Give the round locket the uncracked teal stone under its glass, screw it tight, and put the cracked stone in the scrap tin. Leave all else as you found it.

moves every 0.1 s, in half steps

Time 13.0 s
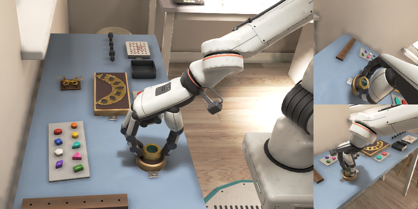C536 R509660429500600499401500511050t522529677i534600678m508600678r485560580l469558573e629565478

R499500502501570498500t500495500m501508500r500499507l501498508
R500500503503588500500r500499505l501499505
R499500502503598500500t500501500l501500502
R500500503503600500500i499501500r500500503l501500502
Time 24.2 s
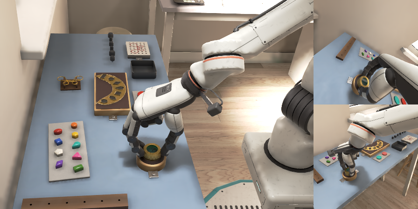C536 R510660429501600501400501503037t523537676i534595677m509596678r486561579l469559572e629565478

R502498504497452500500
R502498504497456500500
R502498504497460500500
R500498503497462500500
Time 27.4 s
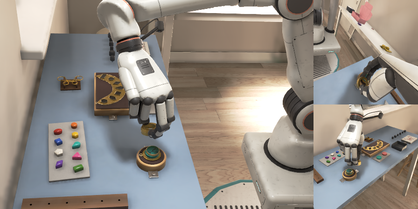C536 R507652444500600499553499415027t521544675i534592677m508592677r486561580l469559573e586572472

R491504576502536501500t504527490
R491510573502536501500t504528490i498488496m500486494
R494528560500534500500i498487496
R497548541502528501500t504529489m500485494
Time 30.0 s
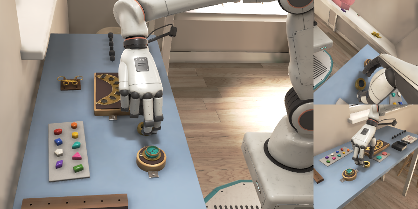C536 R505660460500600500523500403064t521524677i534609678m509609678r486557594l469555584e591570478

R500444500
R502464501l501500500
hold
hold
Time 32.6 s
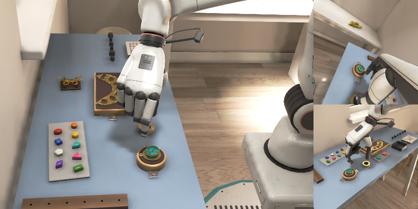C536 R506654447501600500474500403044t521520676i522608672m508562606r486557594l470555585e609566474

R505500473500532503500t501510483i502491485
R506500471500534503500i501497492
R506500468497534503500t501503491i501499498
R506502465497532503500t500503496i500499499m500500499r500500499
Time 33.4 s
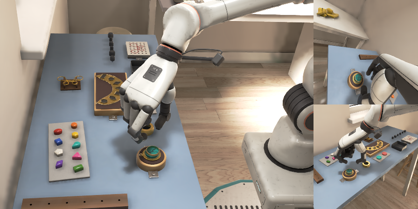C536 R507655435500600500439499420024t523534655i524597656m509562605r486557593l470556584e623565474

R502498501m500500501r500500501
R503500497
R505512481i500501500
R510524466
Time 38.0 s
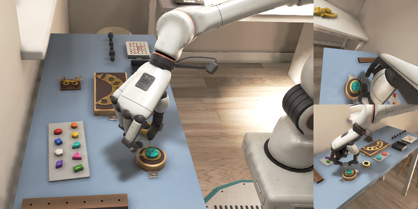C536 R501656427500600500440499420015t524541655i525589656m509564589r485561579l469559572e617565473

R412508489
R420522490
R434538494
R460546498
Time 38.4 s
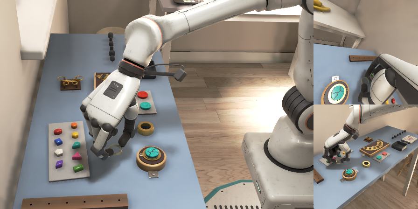C536 R485663425501600500440500420015t524541655i525589656m509564589r485561579l469559572e599568470

R487546500
R500538500
R502530501
R502520501
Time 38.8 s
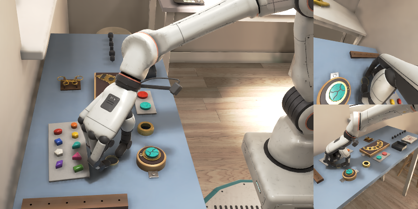C536 R484671425500600499440499420015t524541655i525589656m509564589r485561579l469559572e595569470

R502514501
R503508500
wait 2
Rt501505498i501495498
Rt500502499i500498499
Rt500499500i500501500
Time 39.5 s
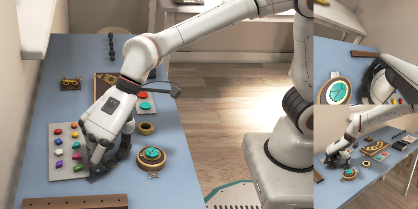C536 R484672425499600499440499420015t524541654i525589656m509564589r485561579l469559572e595569470

Rt500498500i500502500
Rt500497500i500503500
R500496503t499496500i499506500m500499503r500499502l500499502
R500480503t499493500i498509500m500499508r500498506l501498505
R503462503t500495500i499507500m500499508r500498505l502496506
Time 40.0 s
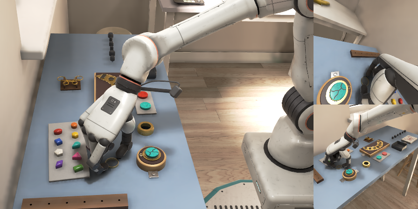C536 R484671425499600499440499420022t523536654i524596656m509563593r486560582l469558574e595569470

R509440502m500500509r500498508l501498507
R522430502499500502500m500500508r500500505
R555446507496500502500m500499507r500501505l500500504
R586470512496500502500r500500503
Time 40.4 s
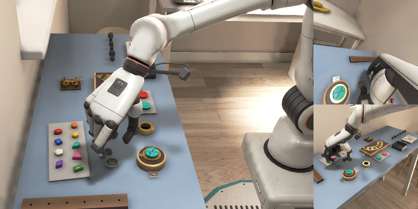C536 R490659426498600498440497420027t524533654i524600656m509562604r486559590l469556581e605566471

R595492514t500501500r500500503l501500503
R586504512497500500500r500499502l501500502
R560520509r500499502
R533532504
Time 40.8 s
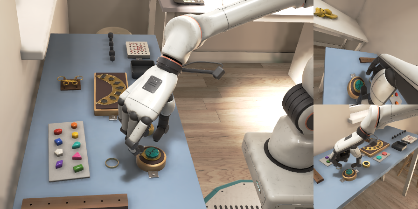C536 R507659428496600496439494421026t524534654i524600656m509562605r486558593l470556584e622565474

R513536503
R503526503
R502514501
hold
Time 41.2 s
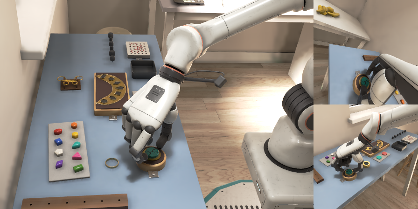C536 R509665428497600496439495421026t524534654i524600656m509562605r486557594l470556584e621565474

hold
hold
Rt500506500i500495500
R500498500
Ri500495500
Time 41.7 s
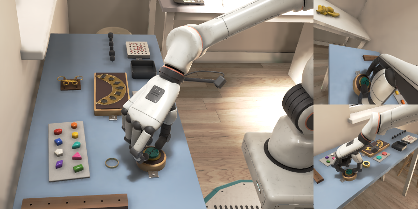C536 R509665428497600496439495421019t524539655i524595657m509562605r486557594l470556584e621565474

Ri501495500
Rt500497500i501495500
Ri501495500
Ri500495500
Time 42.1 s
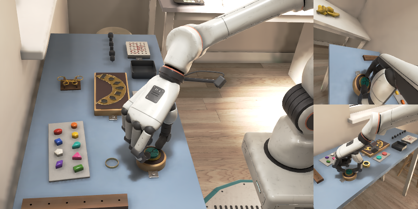C536 R509665428497600496439495421018t524536655i525589657m509562605r486557594l470556584e621565474

Ri500495500
Ri500495500
Ri501495500
Ri500498500
Rt501506499i501498498
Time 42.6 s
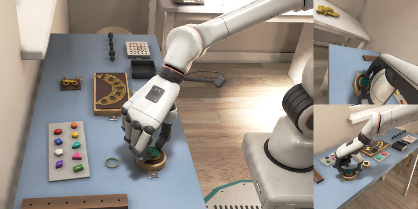C536 R508665428497600496439495421016t524536655i525585657m509562605r486557594l470556584e621565474

Rt501509498i501495497m500500496r500500496l500500497
Rt501511497i501492495m500499495l501500496
Rt501511497i501491496m500500495r500500496l501501496
Ri502490496m500500495r500500496l501501496
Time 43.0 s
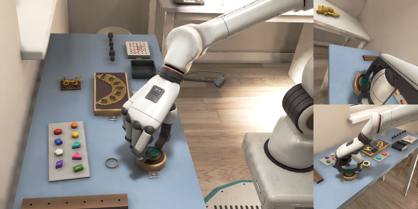C536 R509665428497600496439495421014t524538655i525586657m509561600r486557590l470556580e621565474

Rt501511497m500500495r500501496
R502498501m500500496r500501496l501501497
R502496501m500500496r500501496l500501497
Rm500500496r500501496l500501497
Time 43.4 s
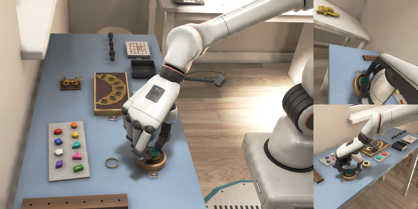C536 R509665428497600496439495421014t524539655i526586657m509561595r486558585l470558576e621565474

R500494500
R500492500t501511496m500501497r499501497l500501497
R502488501
R502482501m500502498r499502498l500501498
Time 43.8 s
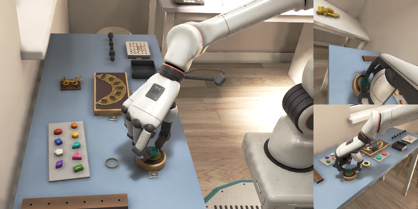C536 R509663428497600496439495421014t524539655i526585657m509562590r486559581l469559573e622565474

R500472503
R500464503
R502470501
R500486500
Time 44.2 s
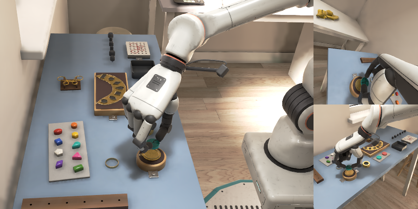C536 R509657428497600496439495421015t524539655i526585657m509564589r485560580l469559572e624565474

hold
hold
R502498501
R500492518499500502500
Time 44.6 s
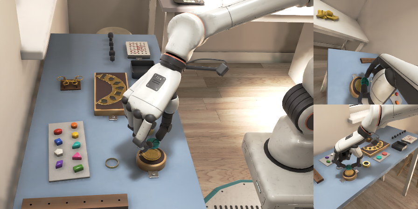C536 R509657428497600496439495421015t524539655i526585657m509564589r485560580l469559572e624565474

R497482550499500504500
R496478580498500512500
R498480595497500519500
R499486601499500526500
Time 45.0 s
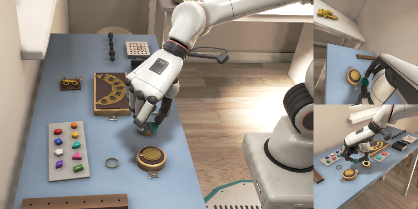C536 R507653443488599494440488421015t524539655i526585657m509564589r485560580l469559572e630565473

R499492601503502531500
R499498604506502531500
R496502601509502521500
R493502601509502511500
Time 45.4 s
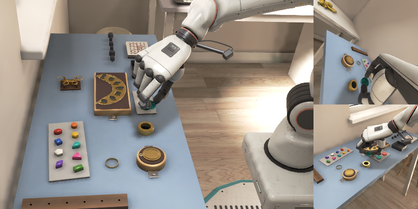C536 R506652465467594497443477421015t524539655i526585657m509564589r485560580l469559572e635566469

R492502603510502503500
R491502604511502499500
R489502603511502496500
R490500602511502496500
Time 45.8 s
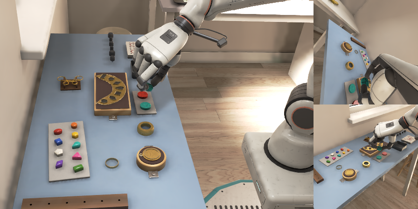C536 R503652488465594503443481420015t524539655i526585657m509564589r485560580l469559572e628565470

R489500603511502496500
R489500603506502492500
R488500605503502484500
R486500603498500475500
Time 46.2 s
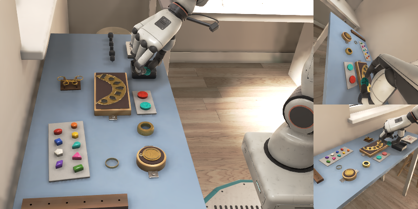C536 R501652511471595507441488420015t524539655i526585657m509564589r485560580l469559572e616565478

R482504602492500469500
R482512605487500468500
R485520599488500471500
R489524588491500479500
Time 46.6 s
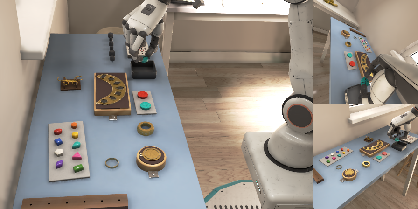C536 R499654532492600498440493420015t524539655i526585657m509564589r485560580l469559572e595572497

R492524569
R497516544500500497500
R499506517
hold
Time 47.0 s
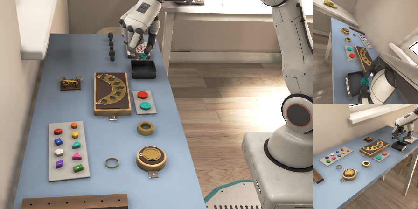C536 R498658543497600495440494420015t524539655i526585657m509564589r485560580l469559572e589577505

hold
R501498498
hold
hold
R501498496
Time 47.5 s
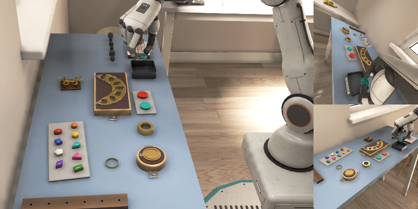C536 R498658543497600496440495420015t524539655i526585657m509564589r485560580l469559572e589577505

hold
hold
hold
R512512495500502500500
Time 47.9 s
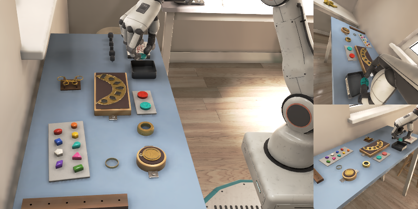C536 R498658542497600496440495420015t524539655i526585657m509564589r485560580l469559572e589577505

R522526492500504500500
R519528493
R509522495
R504520498
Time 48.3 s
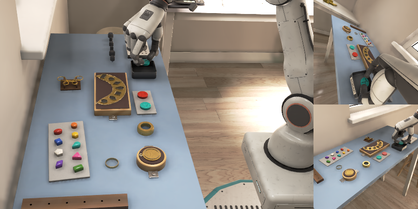C536 R501664541497600496438494421015t524539655i526585657m509564589r485560580l469559572e591576504

R503516500
R501508498
hold
R501498498
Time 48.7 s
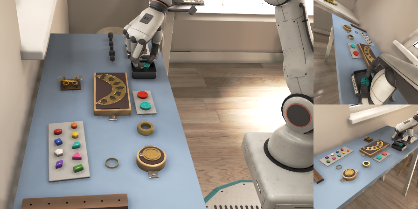C536 R501666541497600496438495421015t524539655i526585657m509564589r485560580l469559572e590576504

hold
Rt501509496i501493497
Rt500503499i500498499
Rt500499500i500501500
Rt500498500i500501500
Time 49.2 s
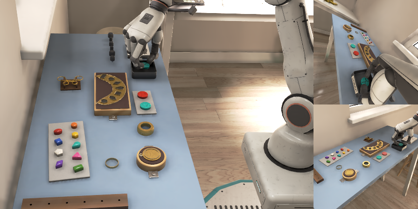C536 R501666541497600496438495421015t524539655i526586657m509564589r485560580l469559572e590576504

R501498498500502500500t500497500i500502500
Rt500495500i499509500m500499506r500499502l501498504
R503496500t500498500i499508499m500498510r500497509l500498504
R503478500t500502500m500498511l501497508
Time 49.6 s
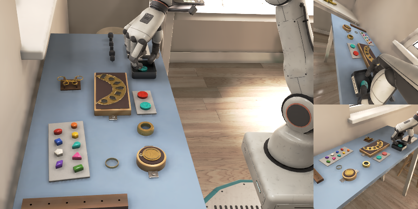C536 R501666541497600496438495422022t524535655i525594657m509562597r486558586l469557576e591576504

R501458496502498501500m499500508r500499504l500499505
R503452474508498509500i499500500m499500506r500500503l501500504
R506456450514498517500r500500503l501500502
R509468437518498525500t500501500m500500502r500499504l501500502
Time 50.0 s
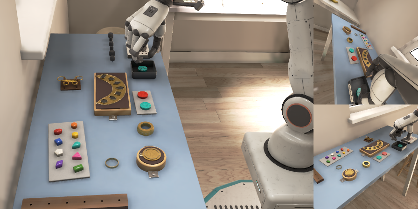C536 R501656535488599503439495421019t524538655i524595657m508561605r486557590l469556581e597571496

R508482434518498528500r500500503l500500502
R509494421513496524500r500500503l500500502
R506498406507494519500
R504500399501492511500l501499501
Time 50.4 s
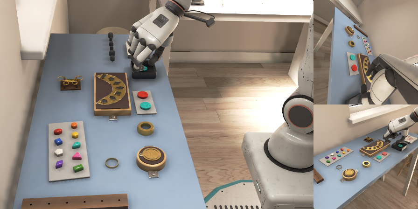C536 R502655517471595511443492418019t524538655i524595657m509561605r486557594l469556584e612566481

R502500398496492502500l501499501
R499500408489492488500
R496502421482494475500
R493510434480494468500
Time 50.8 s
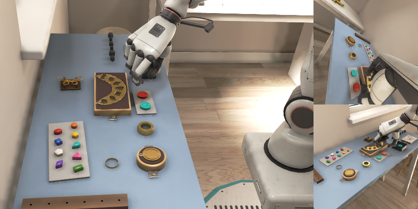C536 R502656497482598502446492416019t524538655i524595657m509561605r486557594l470555584e614565478

R494516445485496469500
R497528453489498475500
R500534463493498486500
R500524479
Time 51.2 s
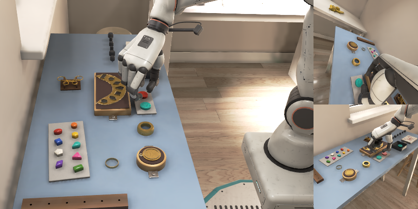C536 R502662488498600496447495415019t524538655i524595657m509561605r486557594l470555584e606566481

hold
hold
R502498501
hold
hold
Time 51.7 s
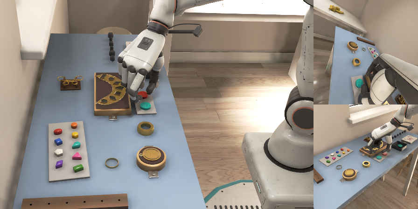C536 R502662487497600496447495416019t524538655i524595657m509561605r486557594l470555584e606566481

R507516495t499495500i499505500
R511534491
R509538492
R505528497
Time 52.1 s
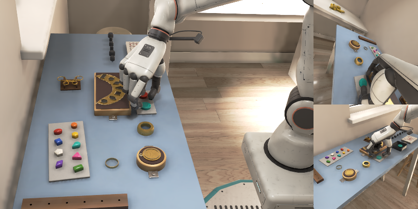C536 R503668486497600495447495416026t523534655i523600657m509562605r486557594l470555584e605567481

R503520500
R500514500
R500508500
hold
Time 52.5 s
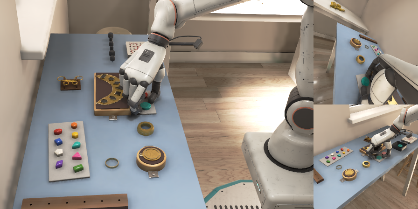C536 R503671486497600496447495416026t523534655i523600657m509562605r486557594l470555584e604567481

hold
R501498498t501509500i501494500
R501494498
Rt501507500i501494500
R502496501t500501500i500494500
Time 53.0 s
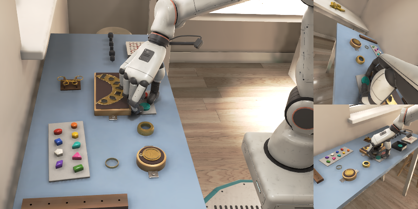C536 R503671486497600496447495416015t524542655i524594657m509562605r486557594l470555584e604567481

Ri500494500
Rt500500499i501494500
Rt500502500i501494500
Rt500500499i500498499
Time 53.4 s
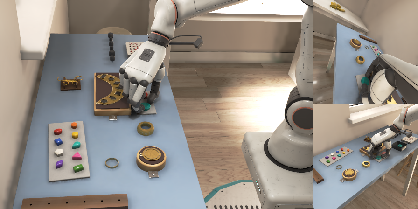C536 R503671486497600495447495416013t524541655i525589658m509561605r486557594l470555584e604567481

Rt500503498i500496497m500500498r500500497l500501498
Rm500500496r500500496l501501497
Rt501506499i501495499m500500496r500500496l501501496
Ri501495499m500500496r500500496l501501496
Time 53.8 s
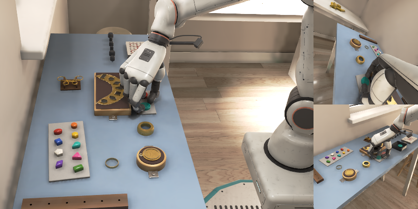C536 R503671486497600495447495416013t524541654i525588657m509561601r486557590l470556581e604567481

Rt501507498i501494498m500500495r500500496
Rr500501496l500501497
R501498498t501508497i501493497m500500496r500501496l500501497
Rt501505498i501495498m500500496r500501496l500501497
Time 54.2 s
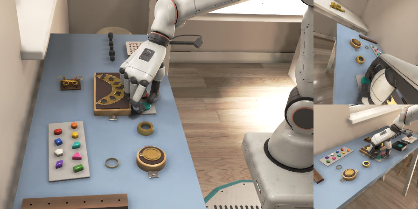C536 R503671486497600495447495416013t524541655i525588657m509562596r486558586l470558577e604567481

R500496500m500500496r500501496l500501497
R502494501m500501497l500501497
R502492501m500502498r500502498
R500490500
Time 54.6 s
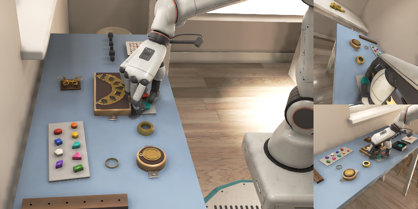C536 R503670486497600495447495416013t525541655i525588657m509563592r486559582l469559573e605567481

R500486500
R503478500
R503472500
R500470500
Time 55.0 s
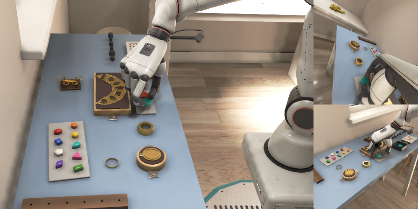C536 R504665486497600496447495416014t525541655i525588657m509563591r486560581l469559573e606566480

R500482500
hold
R500498500
hold
